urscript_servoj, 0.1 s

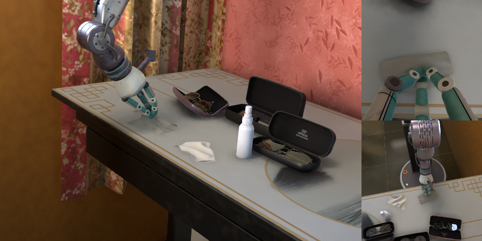R joints 5 97 112 -67 109, 407 -32 42, 62 -6 -79, -34 -92 -20, 0, tips 0 -4 124, 4 2 126, -6 4 129. Torso joints 801. Camera -302 -1042 460, 59 74 -34, 80 -60 6
servoj([0.0952, 1.6967, 1.9514, -1.1750, 1.8984])
rq_move(255)
set_thumb([0.000, -0.004, 0.124])
set_index([0.004, 0.002, 0.126])
set_middle([-0.006, 0.004, 0.129])
set_torso([0.801])

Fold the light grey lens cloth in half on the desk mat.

servoj([0.0942, 1.6969, 1.9514, -1.1754, 1.8985])
rq_move(198)
set_thumb([0.000, 0.012, 0.114])
set_index([-0.018, -0.011, 0.108])
set_middle([0.022, -0.013, 0.111])
